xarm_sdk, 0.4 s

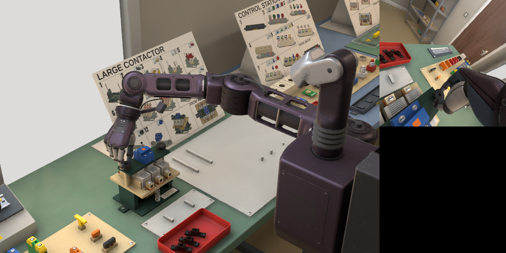R 540 117 135, 0 1 -100, -33 95 1, 11, tips 14 23 104, 13 54 106, 5 38 53, -9 36 47, -19 35 43. Base. Camera -394 896 979, 58 -63 -52, -74 -67 -1
arm.set_servo_cartesian([540.2, 116.6, 135.1, 179.7, -0.1, -160.9])
arm.set_gripper_position(112)
arm.move_thumb(14.0, 22.7, 104.2)
arm.move_index(12.6, 53.7, 105.6)
arm.move_middle(5.3, 38.1, 52.8)
arm.move_ring(-8.7, 36.2, 47.0)
arm.move_little(-18.5, 35.3, 42.8)
base.move(0.0, 0.0, 0.0)

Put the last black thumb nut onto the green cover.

arm.set_servo_cartesian([541.5, 116.6, 134.7, 180.3, -0.2, -176.7])
arm.set_gripper_position(0)
arm.move_thumb(14.1, 38.8, 99.2)
arm.move_index(15.7, 37.5, 100.3)
arm.move_middle(5.2, 38.2, 52.8)
arm.move_ring(-9.0, 35.6, 46.6)
arm.move_little(-18.1, 34.9, 42.8)
base.move(0.1, 0.1, 0.0)
